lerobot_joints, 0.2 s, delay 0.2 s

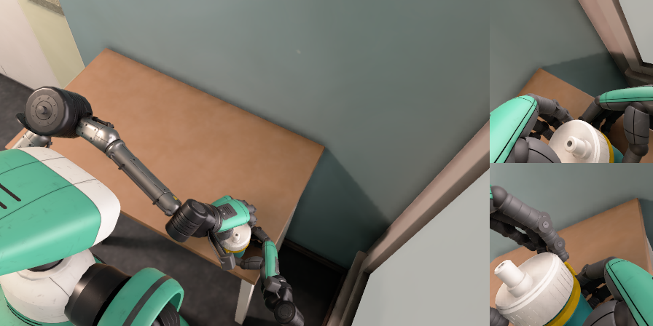R joints -48 45 55 134 131 -49 5, 361 -259 887, 1 93 -36, 100 -1 0, 57, tips 15 9 125, 21 81 126, 4 81 126, -12 79 122, -28 77 109. L joints 139 -13 -91 94 85 -76 89, 356 -253 955, 0 0 -100, -92 39 0, 68, tips 15 -9 125, 21 -91 125, 4 -92 125, -13 -88 122, -28 -90 109. Torso joints 138. Base. Camera 39 -400 1856, 47 20 -86, 48 -88 5
{"right_j1.pos": -47.6, "right_j2.pos": 45.2, "right_j3.pos": 55.0, "right_j4.pos": 134.5, "right_j5.pos": 131.4, "right_j6.pos": -49.0, "right_j7.pos": 5.4, "right_grip.pos": 59, "right_thumb_x.pos": 15.0, "right_thumb_y.pos": 9.5, "right_thumb_z.pos": 124.6, "right_index_x.pos": 20.9, "right_index_y.pos": 81.4, "right_index_z.pos": 125.5, "right_middle_x.pos": 3.8, "right_middle_y.pos": 81.4, "right_middle_z.pos": 125.7, "right_ring_x.pos": -12.5, "right_ring_y.pos": 78.7, "right_ring_z.pos": 121.6, "right_little_x.pos": -27.7, "right_little_y.pos": 76.7, "right_little_z.pos": 109.2, "left_j1.pos": 139.0, "left_j2.pos": -13.4, "left_j3.pos": -91.4, "left_j4.pos": 93.7, "left_j5.pos": 84.5, "left_j6.pos": -75.7, "left_j7.pos": 89.0, "left_grip.pos": 70, "left_thumb_x.pos": 15.4, "left_thumb_y.pos": -9.0, "left_thumb_z.pos": 125.1, "left_index_x.pos": 21.0, "left_index_y.pos": -91.4, "left_index_z.pos": 125.4, "left_middle_x.pos": 3.8, "left_middle_y.pos": -91.7, "left_middle_z.pos": 125.5, "left_ring_x.pos": -12.8, "left_ring_y.pos": -87.7, "left_ring_z.pos": 122.0, "left_little_x.pos": -27.8, "left_little_y.pos": -90.1, "left_little_z.pos": 108.8, "t1.pos": 138.1, "forward.pos": 0.0, "left.pos": 0.0, "turn_left.pos": 0.0}

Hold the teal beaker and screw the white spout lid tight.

{"right_j1.pos": -47.6, "right_j2.pos": 45.2, "right_j3.pos": 55.1, "right_j4.pos": 134.4, "right_j5.pos": 131.5, "right_j6.pos": -49.1, "right_j7.pos": 5.5, "right_grip.pos": 44, "right_thumb_x.pos": 16.8, "right_thumb_y.pos": 50.5, "right_thumb_z.pos": 114.7, "right_index_x.pos": 20.7, "right_index_y.pos": 59.4, "right_index_z.pos": 121.8, "right_middle_x.pos": 4.2, "right_middle_y.pos": 68.3, "right_middle_z.pos": 123.4, "right_ring_x.pos": -12.1, "right_ring_y.pos": 72.9, "right_ring_z.pos": 120.8, "right_little_x.pos": -27.6, "right_little_y.pos": 76.5, "right_little_z.pos": 109.2, "left_j1.pos": 130.9, "left_j2.pos": -4.2, "left_j3.pos": -89.8, "left_j4.pos": 98.5, "left_j5.pos": 84.7, "left_j6.pos": -60.8, "left_j7.pos": 56.1, "left_grip.pos": 54, "left_thumb_x.pos": 17.3, "left_thumb_y.pos": -45.0, "left_thumb_z.pos": 117.1, "left_index_x.pos": 20.5, "left_index_y.pos": -64.0, "left_index_z.pos": 122.4, "left_middle_x.pos": 4.3, "left_middle_y.pos": -77.8, "left_middle_z.pos": 123.5, "left_ring_x.pos": -12.8, "left_ring_y.pos": -83.7, "left_ring_z.pos": 122.0, "left_little_x.pos": -27.8, "left_little_y.pos": -86.0, "left_little_z.pos": 108.8, "t1.pos": 137.7, "forward.pos": 0.0, "left.pos": 0.1, "turn_left.pos": 0.0}
